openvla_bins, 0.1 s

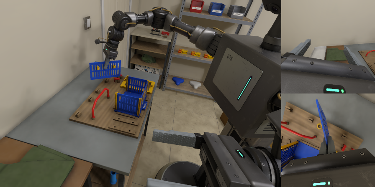R -220 -169 991, -39 81 45, -41 -58 70, 3. L 26 91 232, -99 -12 11, 13 -23 96, 110. Base. Camera 653, 11 -81 -58

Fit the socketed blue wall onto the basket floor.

130 125 125 125 141 137 0 128 128 128 128 128 128 255 128 128 128
